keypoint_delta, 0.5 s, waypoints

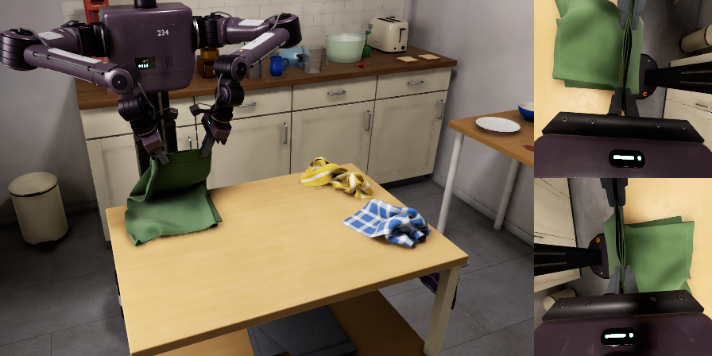R -309 599 1259, 22 90 37, 36 28 -89, 6. L -194 598 1305, -42 90 11, -36 -27 89, 5. Base. Camera 1597, 0 47 88, 100 0 0

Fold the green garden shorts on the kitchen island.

R521550449497496505493496513 L520550449498497507494496516 B500500500
